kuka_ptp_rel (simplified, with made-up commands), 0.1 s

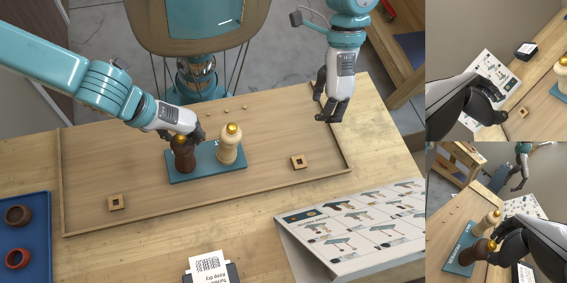R joints 112 49 -115 110 111 -40 -24, 448 -134 205, 0 -1 -100, 28 96 -1, 28, tips 15 25 124, 24 69 125, 6 69 125. L joints 119 49 -112 128 62 -67 80, 462 169 249, 0 0 -100, -99 11 0, 31, tips 15 -24 124, 24 -70 125, 7 -70 125. Torso joints 342. Base. Camera 734 -155 819, -39 13 -91, 24 97 4

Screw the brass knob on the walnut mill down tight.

R: PTP_REL {A1 -3.05, A2 -2.22, A3 3.63, A4 -5.03, A5 4.84, A6 -7.21, A7 -12.74}
R: GRIP(28.2)
L: PTP_REL {A1 0.01, A2 0.03, A3 0.00, A4 0.05, A5 -0.02, A6 -0.02, A7 0.03}
L: GRIP(31.4)
